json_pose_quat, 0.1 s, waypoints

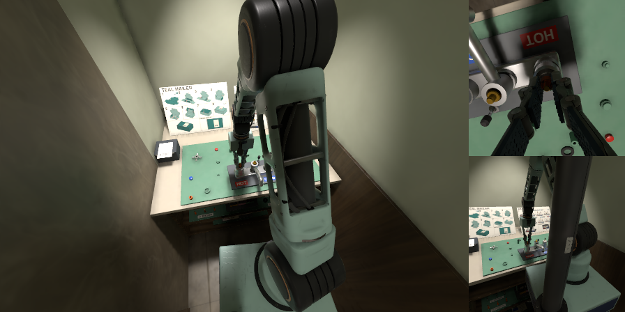R 463 67 122, 0 0 -100, -12 99 0, 15. Base. Camera -2 129 712, 66 -5 -75, -8 -100 0
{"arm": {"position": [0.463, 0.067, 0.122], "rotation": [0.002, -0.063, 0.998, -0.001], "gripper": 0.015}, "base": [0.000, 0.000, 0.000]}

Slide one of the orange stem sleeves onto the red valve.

{"arm": {"position": [0.463, 0.067, 0.124], "rotation": [0.002, -0.058, 0.998, -0.001], "gripper": 0.027}}
